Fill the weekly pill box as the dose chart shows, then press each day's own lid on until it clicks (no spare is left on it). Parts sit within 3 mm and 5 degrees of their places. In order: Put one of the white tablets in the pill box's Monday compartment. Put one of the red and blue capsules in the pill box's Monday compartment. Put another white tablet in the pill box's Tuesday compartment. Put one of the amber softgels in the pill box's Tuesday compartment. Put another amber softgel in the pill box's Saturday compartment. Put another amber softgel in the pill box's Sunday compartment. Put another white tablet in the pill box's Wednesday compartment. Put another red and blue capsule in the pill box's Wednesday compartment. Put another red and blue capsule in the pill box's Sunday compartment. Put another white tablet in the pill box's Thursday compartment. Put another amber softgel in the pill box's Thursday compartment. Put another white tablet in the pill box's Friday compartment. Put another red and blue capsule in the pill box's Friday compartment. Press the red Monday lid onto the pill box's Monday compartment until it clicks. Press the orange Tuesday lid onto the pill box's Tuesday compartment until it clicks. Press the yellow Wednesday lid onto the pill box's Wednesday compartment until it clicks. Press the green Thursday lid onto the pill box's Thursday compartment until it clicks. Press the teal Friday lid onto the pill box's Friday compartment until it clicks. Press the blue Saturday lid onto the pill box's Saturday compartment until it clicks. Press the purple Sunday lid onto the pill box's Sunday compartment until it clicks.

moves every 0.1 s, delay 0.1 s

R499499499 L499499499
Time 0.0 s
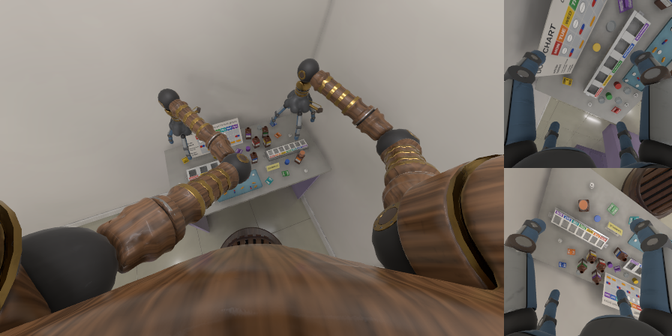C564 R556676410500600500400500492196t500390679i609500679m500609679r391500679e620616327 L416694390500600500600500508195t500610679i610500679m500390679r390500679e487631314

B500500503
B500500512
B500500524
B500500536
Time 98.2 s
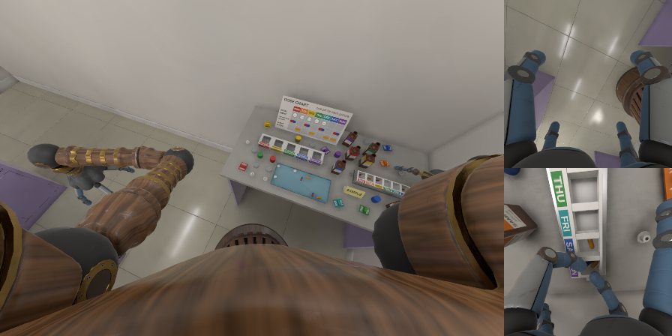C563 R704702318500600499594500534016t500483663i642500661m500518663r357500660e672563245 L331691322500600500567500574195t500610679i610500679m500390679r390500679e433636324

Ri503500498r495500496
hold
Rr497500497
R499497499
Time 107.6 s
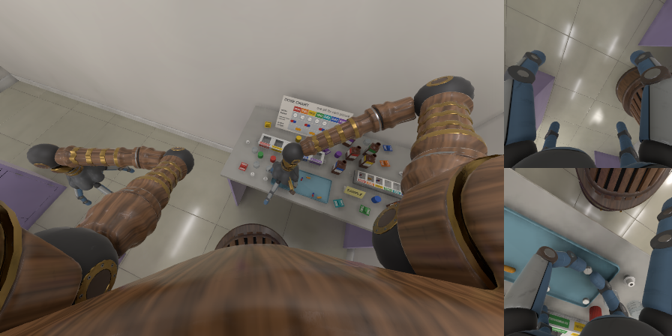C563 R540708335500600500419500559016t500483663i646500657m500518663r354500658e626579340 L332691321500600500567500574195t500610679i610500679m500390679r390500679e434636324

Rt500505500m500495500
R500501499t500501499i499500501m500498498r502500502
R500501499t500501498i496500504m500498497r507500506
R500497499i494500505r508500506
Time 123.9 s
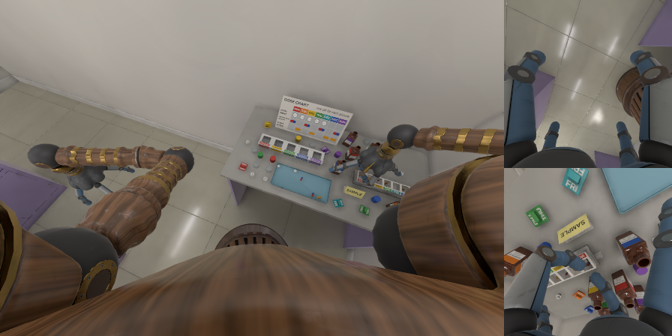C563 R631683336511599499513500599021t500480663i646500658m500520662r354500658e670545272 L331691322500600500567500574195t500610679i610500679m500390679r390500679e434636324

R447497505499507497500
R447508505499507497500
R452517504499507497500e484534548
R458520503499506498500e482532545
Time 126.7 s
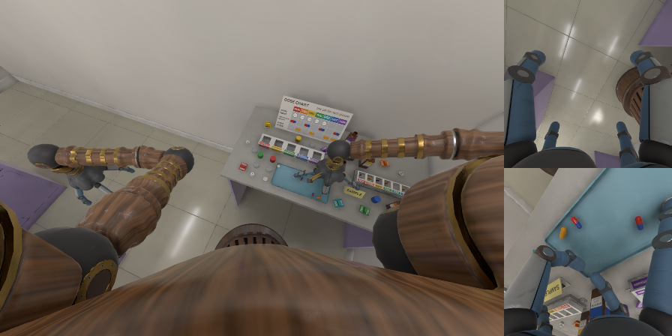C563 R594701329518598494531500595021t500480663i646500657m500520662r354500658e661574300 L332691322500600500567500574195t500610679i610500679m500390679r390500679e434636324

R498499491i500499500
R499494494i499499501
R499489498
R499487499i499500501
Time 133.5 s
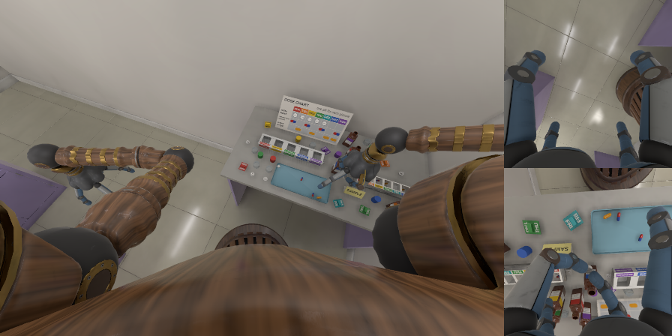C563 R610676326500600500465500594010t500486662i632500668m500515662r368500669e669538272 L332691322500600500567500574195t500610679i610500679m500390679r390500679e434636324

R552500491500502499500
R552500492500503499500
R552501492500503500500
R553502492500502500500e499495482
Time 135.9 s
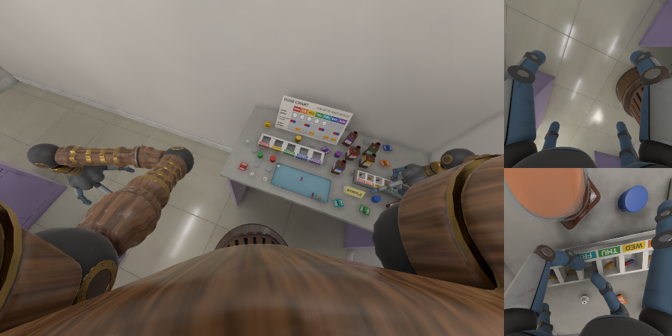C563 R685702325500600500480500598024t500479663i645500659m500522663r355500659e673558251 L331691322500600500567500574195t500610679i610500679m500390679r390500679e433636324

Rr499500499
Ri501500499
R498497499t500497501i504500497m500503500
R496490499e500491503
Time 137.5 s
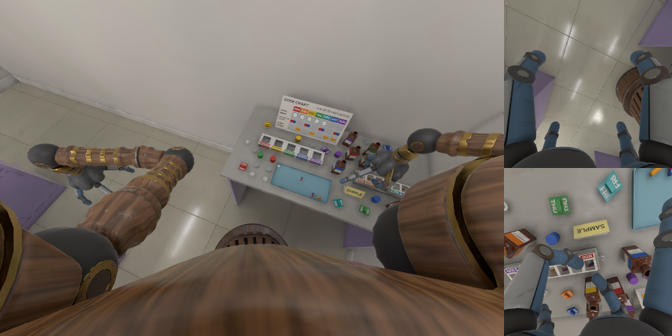C563 R636681330501600500479500598028t500476663i646500657m500524663r356500660e670538262 L331691322500600500567500574195t500610679i610500679m500390679r390500679e434636324

R447496506
R446497505
R446497505500499501500
R446498505e493517537
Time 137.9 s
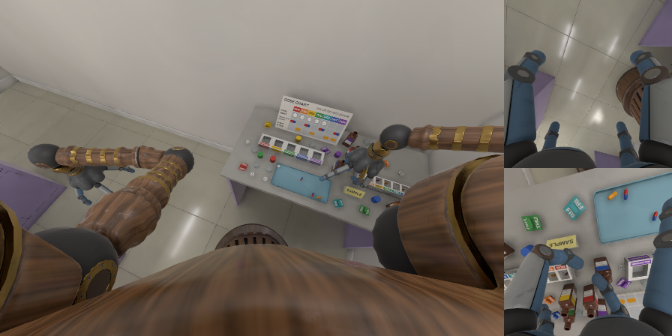C563 R613680333500600500479500598028t500476663i646500657m500524663r356500660e669542273 L331691322500600500567500574195t500610679i610500679m500390679r390500679e434636324

R446499505500499500500e490518542
R446500506e488520544
R446502506e486524544
R448505505e483527544
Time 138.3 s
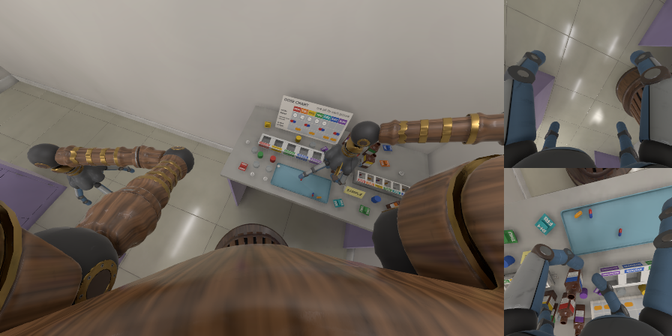C563 R590680336501600500478500598028t500476663i646500657m500524663r356500660e665549290 L332691322500600500567500574195t500610679i610500679m500390679r390500679e434636324

R451511504500499501500e480531543 Le501500500
R460523504
R471532502500499500500
R484529500
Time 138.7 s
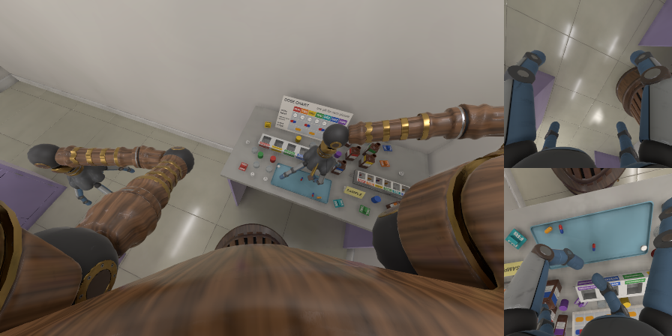C563 R571687338500600499477501597028t500476663i646500657m500524663r356500660e657563308 L332692322500600500567500574195t500610679i610500679m500390679r390500679e434636324

R493519499
R498509499
R499503499
hold
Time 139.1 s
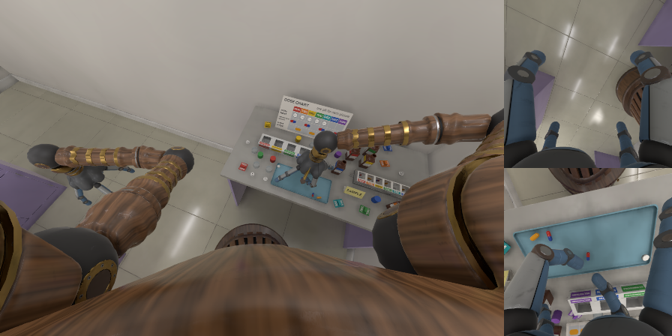C563 R567695338500600499477501597028t500476663i646500657m500524663r356500660e654573312 L332691321500600500567500574195t500610679i610500679m500390679r390500679e434636324

hold
hold
R500509499
R500518498e496513503
R499524499e496517503
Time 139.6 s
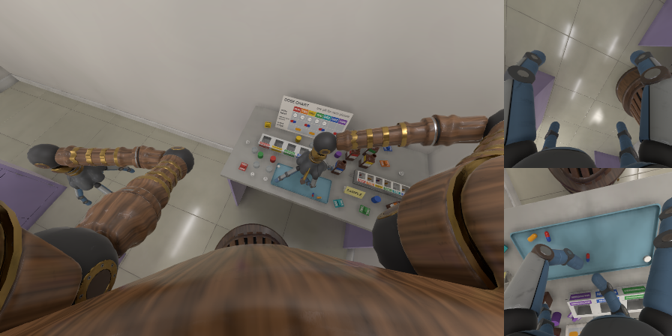C563 R568698338500600499477501597028t500476663i646500657m500524663r356500660e654574312 L332691322500600500567500574195t500610679i610500679m500390679r390500679e434636324

R499525499e495518503
R500520499
R500512499
R500505499
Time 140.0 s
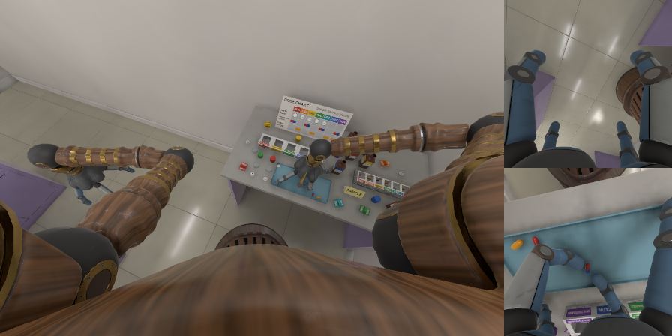C563 R567708338500600499477501597028t500476663i646500657m500524663r356500660e652581313 L332691322500600500567500574195t500610679i610500679m500390679r390500679e434636324

hold
Rt500505500m500496500r498500498
hold
Rt500505500m500495500
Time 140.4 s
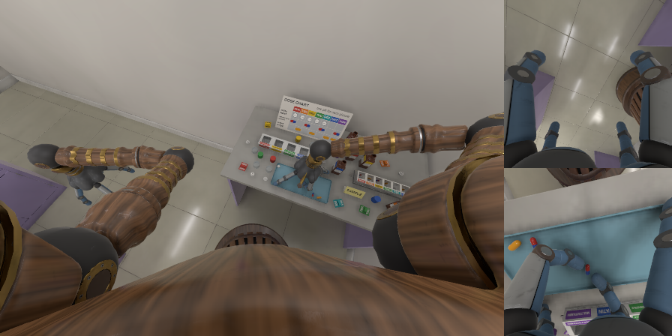C563 R567708338500600500477500597024t500479663i647500657m500522663r357500660e652582313 L332691322500600500567500574195t500610679i610500679m500390679r390500679e434636324

Rt500505500m500495500
Rt500505500
Rt500505500m500496500
Rt500505500m500496500
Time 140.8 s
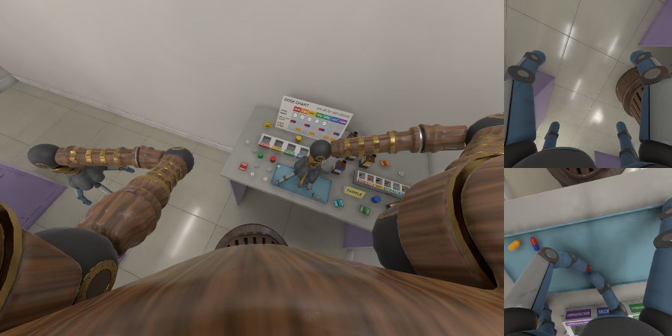C563 R567708338500600500477500597013t500485662i647500657m500517662r357500661e652582313 L332691322500600500567500574195t500610679i610500679m500390679r390500679e434636324

Rt500504500m500496500
Rt500504501m500496501
Rt500504500m500496500
Rt500500499i498500501m500499499
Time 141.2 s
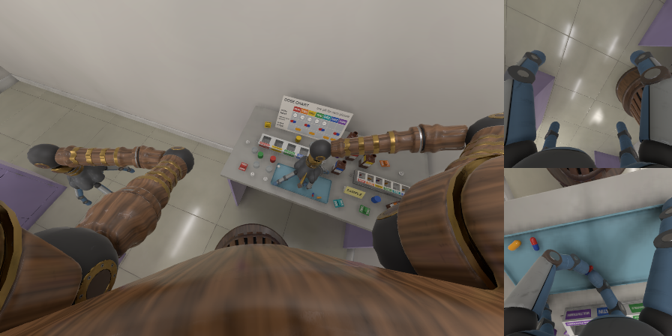C563 R567708338500600500477500597004t500490663i647500657m500514663r357500661e652582313 L332691322500600500567500574195t500610679i610500679m500390679r390500679e434636324

Rt500500498i494500505m500498497r500500499
Rt500502498i493500506m500496497r502500501
Rm501496499r502500502
Ri492500506m501497499
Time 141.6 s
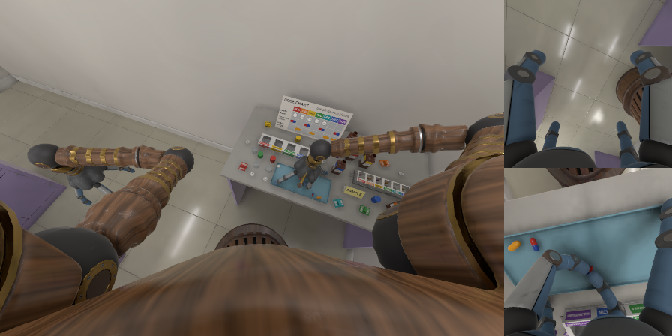C563 R567708338499600499477500597003t500490662i645500658m500513662r363500665e652582312 L332691322500600500567500574195t500610679i610500679m500390679r390500679e434636324

Ri492500506r499500499
R500498499i492500506
R500494499
R500488499i495499504
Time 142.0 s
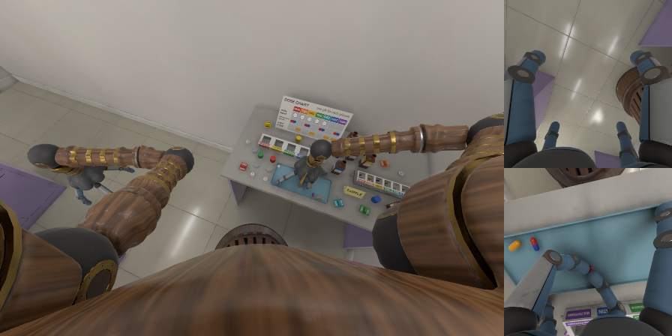C563 R567708338499600499477500597003t500490662i638501663m500512662r365500667e652582312 L332691322500600500567500574195t500610679i610500679m500390679r390500679e434636324

R500481499i495499504
R500479499
R500482499
R500488499
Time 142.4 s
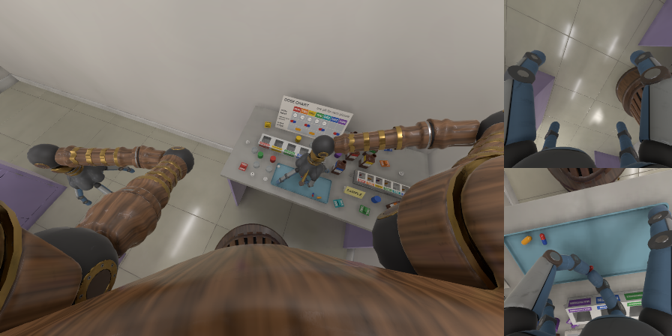C563 R567700338500600500477500597003t500490662i633500668m500512662r366500668e653578312 L332691322500600500567500574195t500610679i610500679m500390679r390500679e434636324

Re499495503
hold
hold
hold
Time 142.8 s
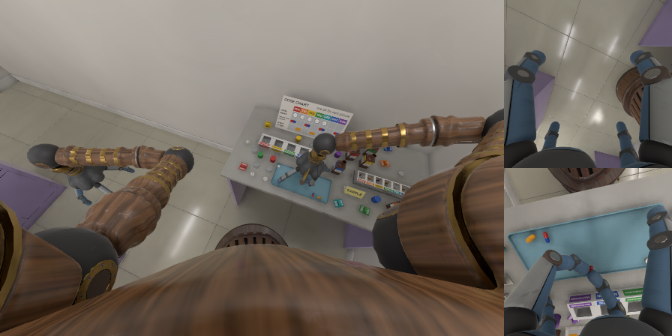C563 R568698338500600500477500597003t500490662i632500668m500512662r366500668e653575312 L332691322500600500567500574195t500610679i610500679m500390679r390500679e434636324

R505491498
R511481496
R520471494500501500500e512468485
R528464492
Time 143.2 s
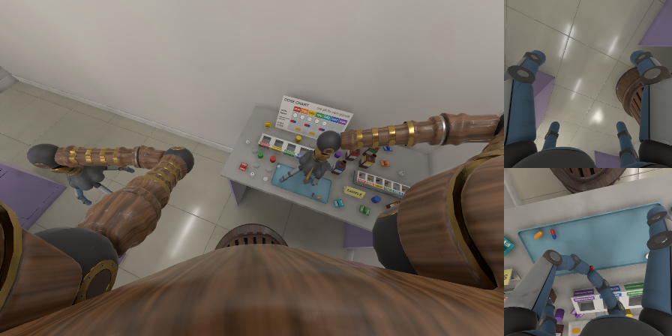C564 R571693337500600500477500597003t500490662i632500668m500512662r366500668e655571310 L332691321500600500567500574195t500610679i610500679m500390679r390500679e434636324

R536467491
R542475490
R548486489500501500500e516468458
R552494488e513472458
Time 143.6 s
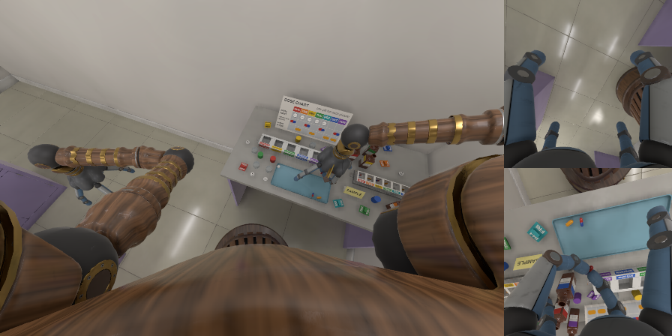C563 R588680334500600500477500597003t500490662i632500668m500512662r366500668e663554296 L332692322500600500567500574195t500610679i610500679m500390679r390500679e434636324

R553498488500501500500e510474460
R553498488
R553499489500501500500
R553499490
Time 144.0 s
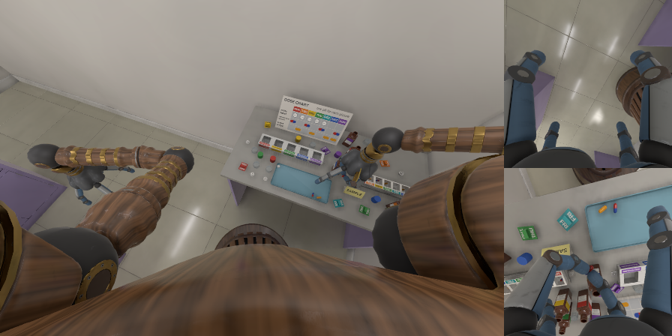C563 R611679329500600500479500598003t500490662i632500668m500512662r366500668e668542277 L331691322500600500567500574195t500610679i610500679m500390679r390500679e434636324

R553500490500501499500e502484471
R553500490500501499500e500486476
R553500492500501500500e500490478
R554501492500502500500e500494481
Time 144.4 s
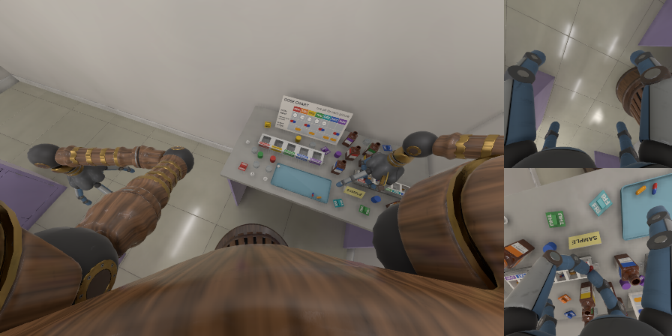C563 R635680325500600500480500598003t500490662i632500668m500512662r366500668e669535262 L331691322500600500567500574195t500610679i610500679m500390679r390500679e434636324

R554503493
R553504495500501499500
R553505498500501499500e502508491
R552507500500502499500e503513494
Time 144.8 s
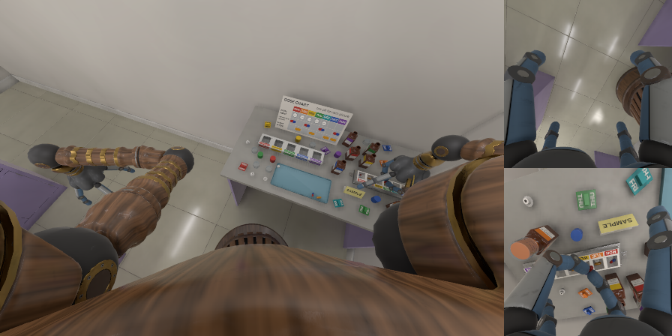C563 R659682323499600499482500598003t500490662i632500668m500512662r366500668e670534253 L331691322500600500567500574195t500610679i610500679m500390679r390500679e434636324

R548515503e505523498
R543525505500502499500e506532504
R535533508e505536511
R527536509501501499500e503535515
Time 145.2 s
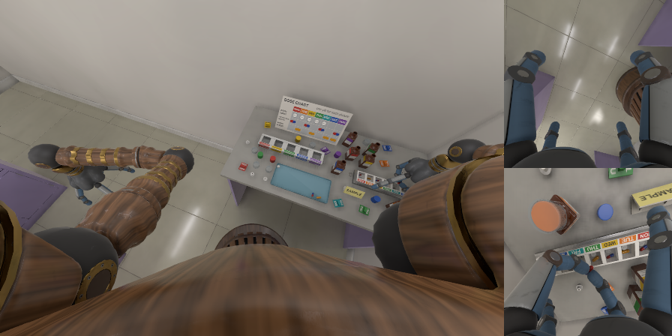C563 R680691325499600499485501599003t500490662i632500668m500512662r366500668e671544252 L331692322500600500567500574195t500610679i610500679m500390679r390500679e434636324

R516530507e502529514
R507519503t500502499i499500500m500498499r497500498e501519509
R502508501t500501500i499500500m500499500r499500499e500508505
Rt500499500i501500500m500501500r499500500e500504504
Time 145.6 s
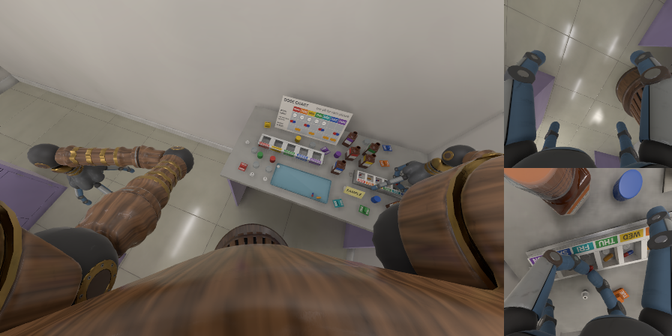C563 R686702328499600500485500599003t500490663i631500668m500513663r366500667e672556256 L331691322500600500567500574195t500610679i610500679m500390679r390500679e433635324

Rt500498500i501500500
R499499500500501499500t500498499m500502499r499500499
Rt500497500m500503500r501500501
R499499499500500500500t500494500i502500498m500505500r499500500
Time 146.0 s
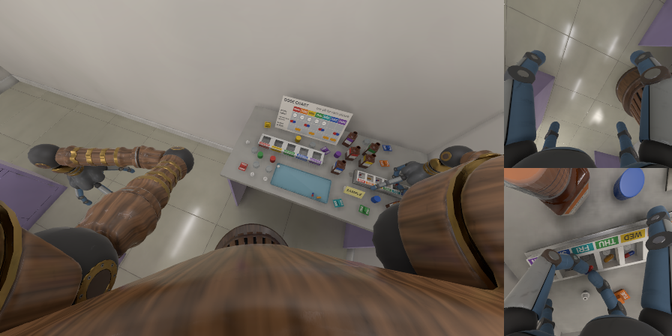C563 R686702328500600500486500599007t500488663i632500668m500514662r366500667e672557257 L331692322500600500567500574195t500610679i610500679m500390679r390500679e434636324

Ri508500494m500503500r493500495
Ri511500492m500502500r492500494
Ri510500492r491500492
Ri506500495r495500495
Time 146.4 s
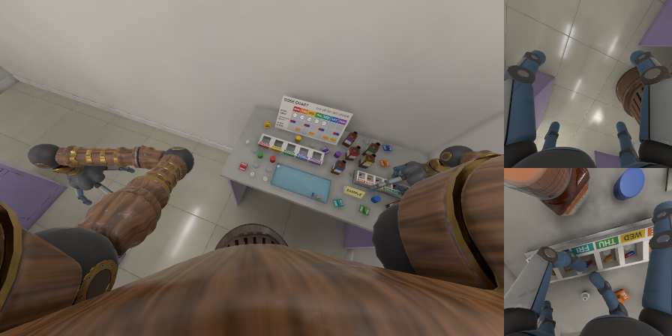C563 R686702328500600500486500599016t500482663i641500662m500518662r361500663e672557256 L331692322500600500567500574195t500610679i610500679m500390679r390500679e434636324

Rr495500495
Ri505500496
Rr497500498
Ri502500498
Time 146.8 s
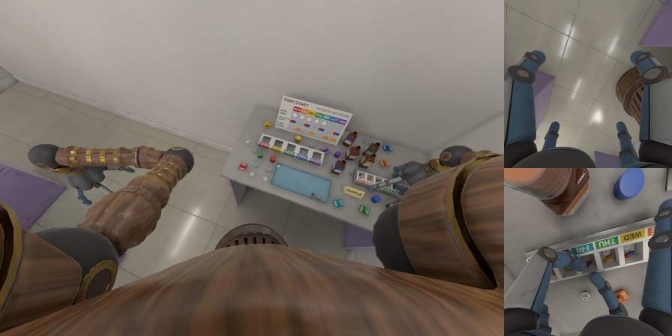C563 R686702328500600500486500599016t500482663i645500659m500518663r355500658e672557256 L331692322500600500567500574195t500610679i610500679m500390679r390500679e433636324

R499497499
R499488499
R499479499
R499475499
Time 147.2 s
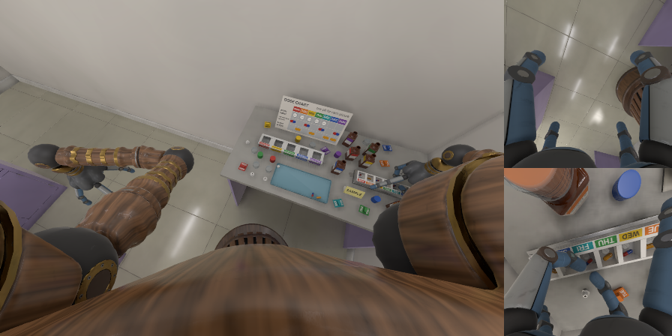C563 R686699328500600500486500599016t500482663i646500658m500518663r354500658e672556256 L331691322500600500567500574195t500610679i610500679m500390679r390500679e433636324

R499478499
R500487499
hold
hold
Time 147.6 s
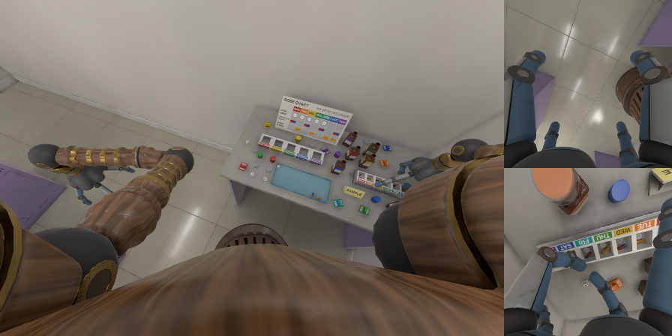C563 R686692328500600500486500599016t500482663i646500658m500518663r354500658e672550254 L331692322500600500567500574195t500610679i610500679m500390679r390500679e434636324

R499499499
hold
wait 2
R498498499
hold
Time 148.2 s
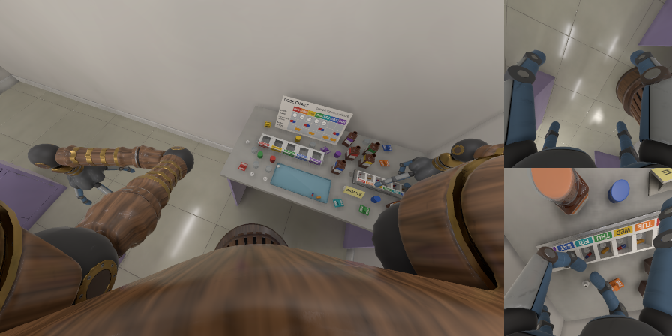C563 R686692328500600500486500599016t500482663i646500658m500518663r354500658e672550253 L331692322500600500567500574195t500610679i610500679m500390679r390500679e434636324

hold
hold
Rt500496503i499500501m500504503r502500501
Rt500476515i490500508m500524515r510500508
Rt500451519i478500515m500555521r522500515
